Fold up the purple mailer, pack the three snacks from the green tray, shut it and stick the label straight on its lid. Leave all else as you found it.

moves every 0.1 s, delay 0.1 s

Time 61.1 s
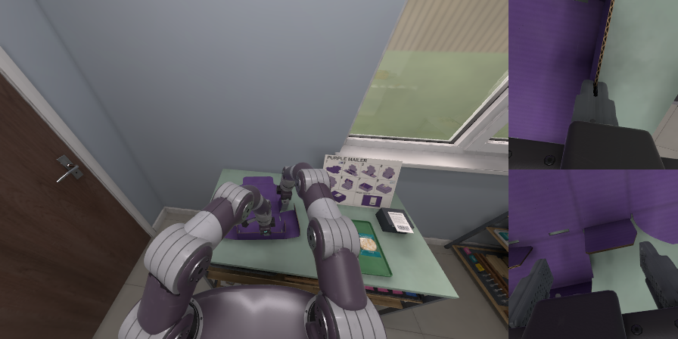C544 R540699392497600505500495600094e544599334 L516705347514599500501500400002e487591313

R500534501502500498500
R500533499501500498500
R499521498
R499507499501500499500
hold
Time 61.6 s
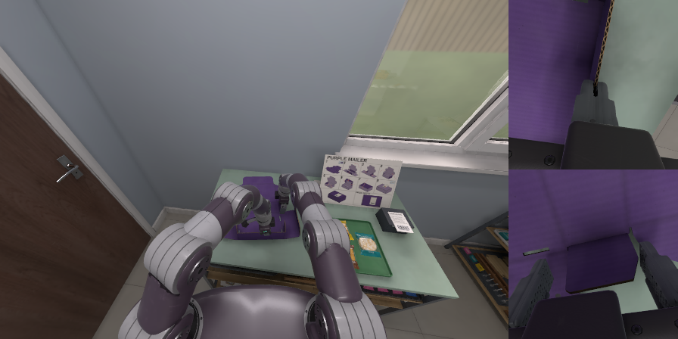C544 R540714394500600506500494600094e543614336 L516704347514599500500500400002e486591313

hold
R500500497496500500500
R499500495493499500500
R499499493495499500500
R500497492498500500500
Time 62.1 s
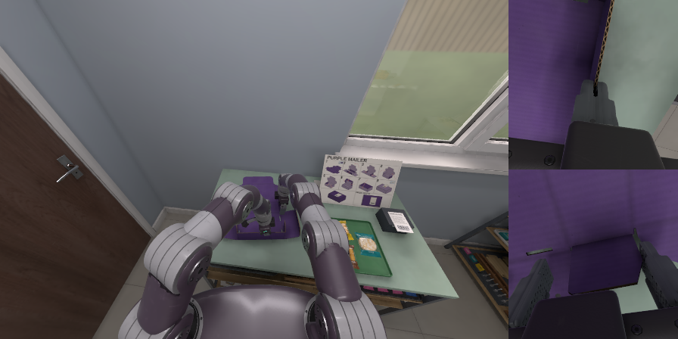C544 R540714394500600502499498600094e542616337 L516704347514599500500500400002e486591313

R500495489
R500492487
R499491485
R499490484
R499489482496500500500
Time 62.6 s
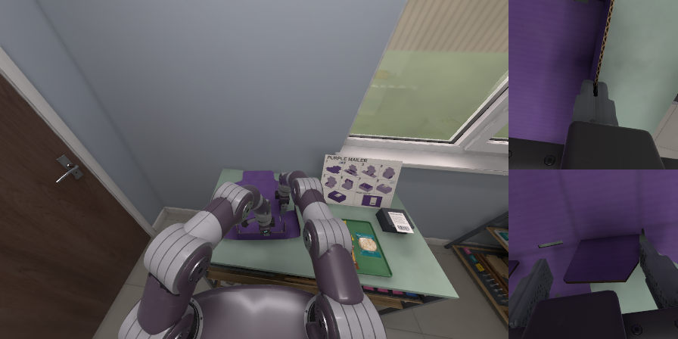C544 R539710390500600502499498600094e542608335 L516705347514599500500500400002e486591312

R499489481495500500500
R499490479494500500500
R499491479494500500500
R500496485
R500500492
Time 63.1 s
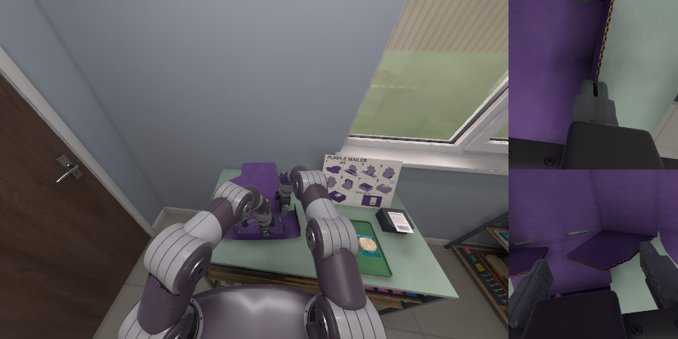C544 R539704383500600498500502600094e542598333 L517705347514599500500500400002e486591313

hold
hold
R500499491497500500500
R499497485
R499499482
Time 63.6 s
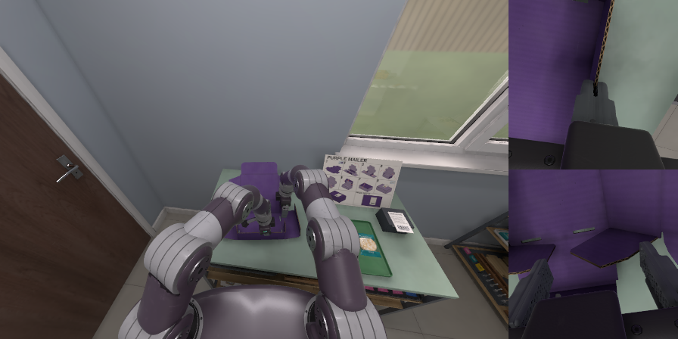C544 R539702380500600496500504600094e542597333 L516705347514599500500500400002e486591313

R499501481500500500500
R499504480501500500500
R499506481501500500500
R500507481501500500500
R500509482500500500500
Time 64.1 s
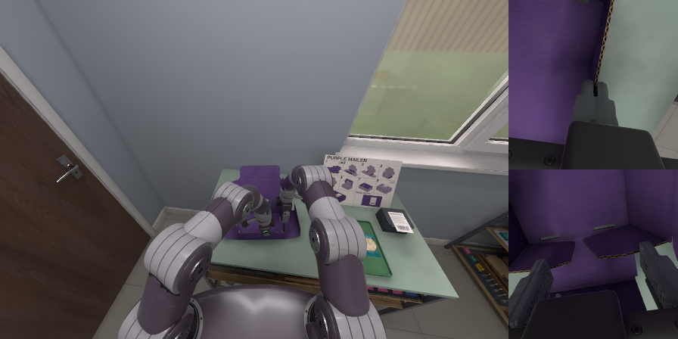C544 R539702373500600499500501600094e542590330 L517705347514599500500500400002e487592313

R500509487499500500500
R499508494
R499508497
hold
hold
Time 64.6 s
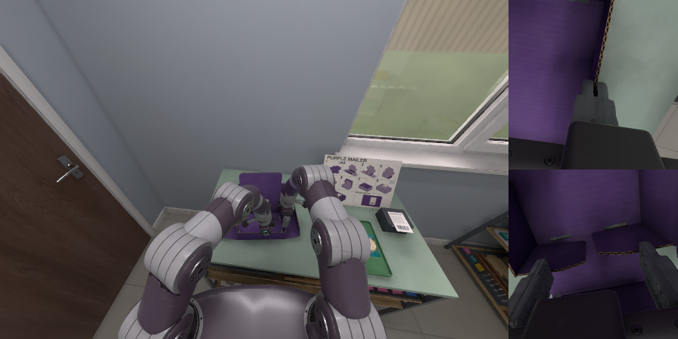C544 R539703369500600502500498600094e542589329 L517705347514599500500500400002e487592314

R500508496498500500493
R500508495
R500507496
R500507496
hold
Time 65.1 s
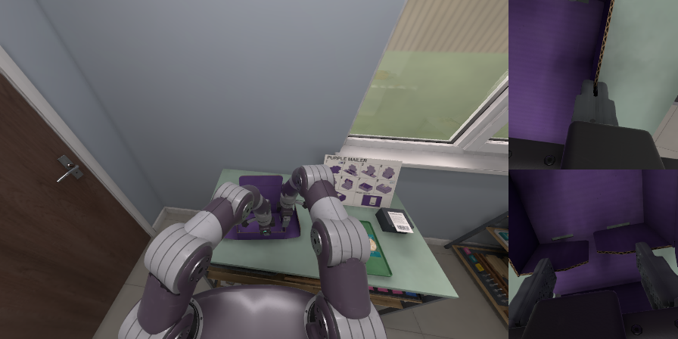C544 R539704368500600501500499600087e542588329 L517705347514599500500500400002e487592313

hold
L500500500500500500500
hold
hold
hold
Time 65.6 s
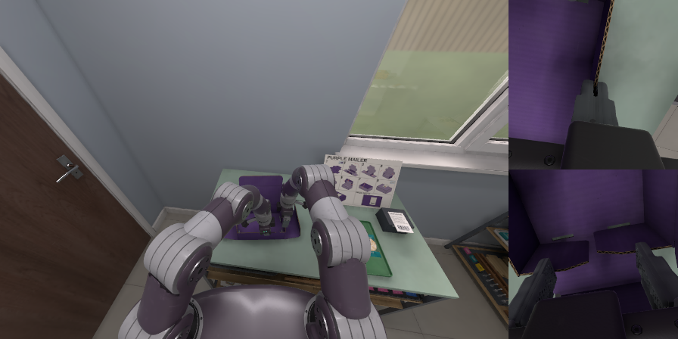C544 R539704367500600501500499600087e542588328 L517704347514599500500500400002e486591313

L500499499
hold
hold
hold
L500499500500500500540
L500500500500500500540
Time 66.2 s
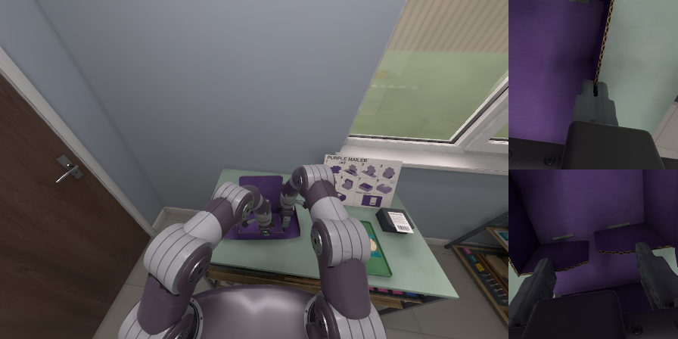C544 R539704367500600501500499600087e542588328 L517705347514599500500500400002e487591312

L500500499500500500525
hold
hold
hold
L500495500
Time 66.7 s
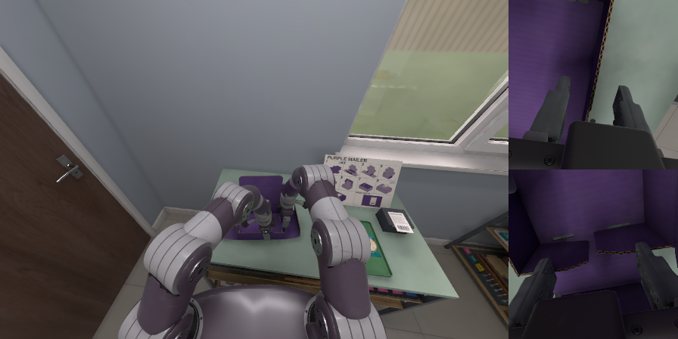C544 R539704367500600501500499600087e542588328 L517705347514599500500500400048e487591312

L500478500
L497461501499498500500
L486456503498491499500
L473463504496482498500
L460480504494474497500
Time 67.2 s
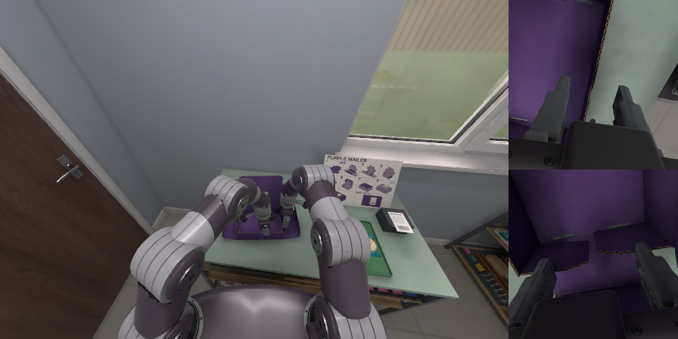C544 R539704367500600501500499600087e542588328 L514691347515599500506499400048e483581309

L451495505492469497500
L447502506492466497500
L446504506492466497500
L446505505492466497500
L446505505493466497500
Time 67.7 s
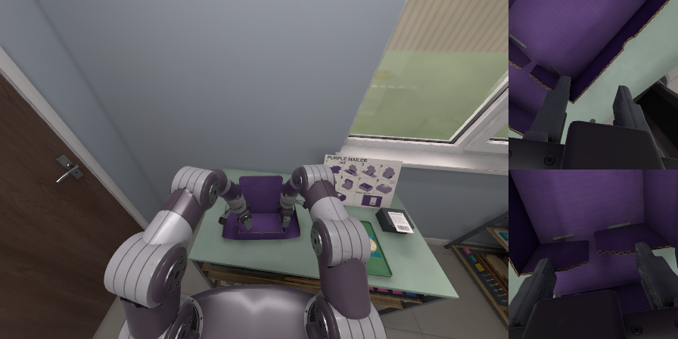C544 R539704367500600501500499600087e542588328 L489687351522598498558485420048e466575312

L446505506493466497500
L447505506493466497500
L447505507493466497500
L450509506493468495500
L462522504494475487500
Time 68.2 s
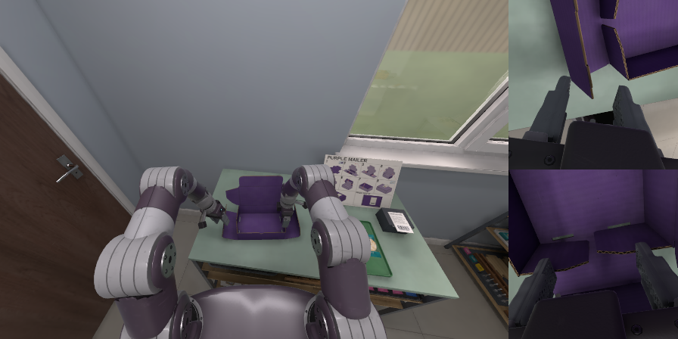C544 R539704367500600501500499600087e542588328 L460689355530595501592472473048e446578314

L477534503497482478500
L495540502500490474500
L511540500502496474500
R500507497499500500500 L521533499503498479500
L525525500503498484500e494539510
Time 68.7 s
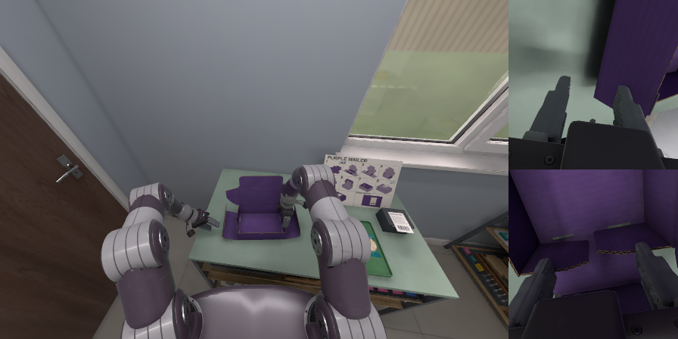C544 R539704367500600501500499600087e543588328 L452706356563578506578437501048e428602320

Re499506501 L527513500502499489500e500519515
L527501500501499494500e509502511
L524489500
L521482499
L519481499500500502500
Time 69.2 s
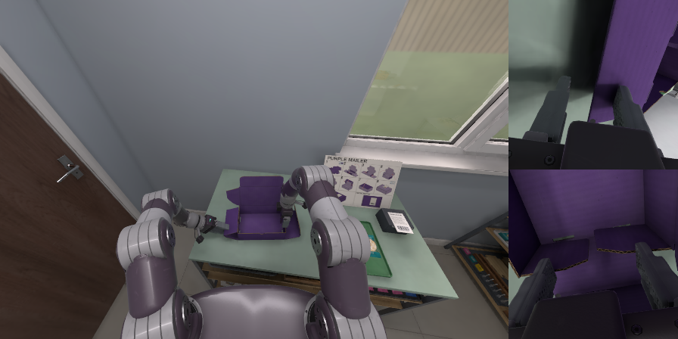C544 R539704367501600500500500600086e542589328 L465711357576565509565424501048e429611325

L518482500500500504500
L518487501499501509500
L518492500498502514500
L518495500497502518500
L518497500497502520500
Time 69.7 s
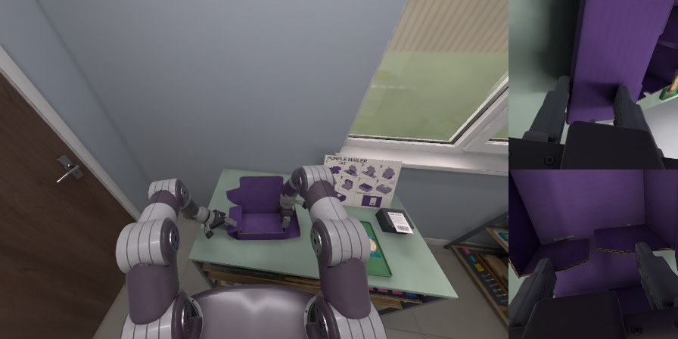C544 R539704367500600500500500600086e542589329 L474704357566575508575434501048e440597324

L517498500497502520500
L516499500496502520500
L514503501496502519500
L512509501495502515500
L508514500492502511500
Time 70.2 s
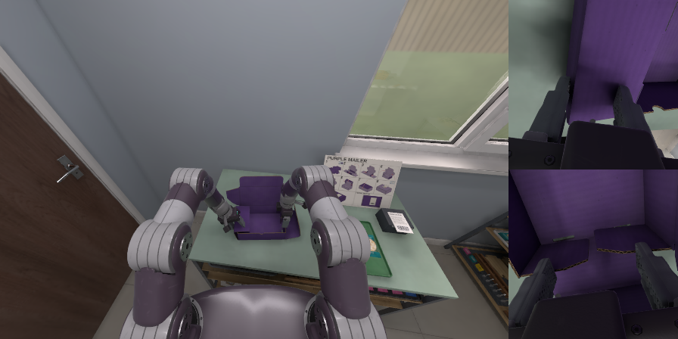C544 R539704367500600500500500600086e542589329 L482703356534594500594466501048e459588325

L503518498488503509500
L500519495485503509500
L498518493484503511500
L496517492484503512500
L493516493484502513500
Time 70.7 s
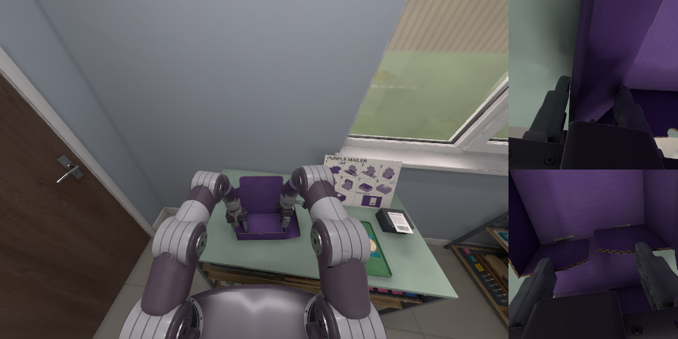C544 R539704367500600501500499600086e542589328 L484712355515596477599485501048e467599331

L493512494488501511500
L496505496494500505500
L498502497
hold
hold
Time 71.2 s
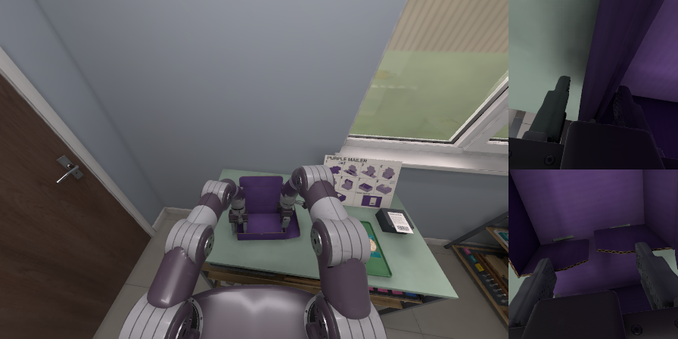C544 R539704367500600501500499600086e542589328 L482716353501592460600499501048e470611333

hold
Re500506501 L499501498500500501462e501499503
L498501498
L495501498
L498500500
